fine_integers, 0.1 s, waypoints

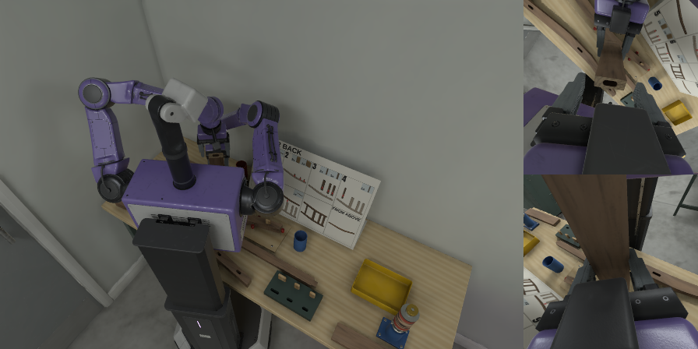R 312 -12 329, -86 -19 -47, -24 97 4, 54. L 287 -24 487, 9 5 -99, 24 -97 -3, 80. Base. Camera -565 -343 1381, 64 11 -76, 14 -99 -3
31229,-1203,32909,2700,-20425,1123,5384,28673,-2359,48716,-30766,-3663,-1477,8000,0,0,0

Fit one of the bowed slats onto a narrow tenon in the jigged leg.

31209,-1245,33022,2611,-20378,1148,4381,28739,-2219,46905,-30719,-3656,-1434,8000,6,0,8
